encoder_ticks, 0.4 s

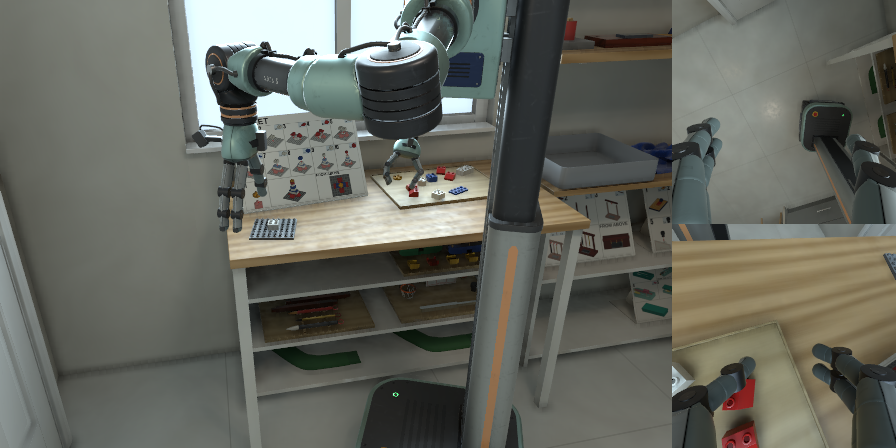R joints -37 56 72 112 -62 -60, 198 -468 65, 8 60 -80, 97 16 21, 59, tips 0 -39 145, 12 37 147, -12 38 147. L joints -8 79 126 77 -90 125, 368 395 336, 0 0 -100, 0 -100 0, 126, tips 0 75 145, 12 -74 147, -12 -74 147. Torso joints 853. Base. Camera 14 1215 717, 21 -88 -43, -97 -23 -1
1628,2689,2871,3319,1339,1370,59,0,-39,145,12,37,147,-12,38,147,1959,2947,3478,2920,1024,3469,126,0,75,145,12,-74,147,-12,-74,147,853,0,0,2048

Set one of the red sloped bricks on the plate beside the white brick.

1510,2772,2796,3485,1425,1272,59,0,-39,145,12,37,147,-12,38,147,1959,2948,3478,2920,1024,3470,126,0,75,145,12,-74,147,-12,-74,147,853,0,0,2048
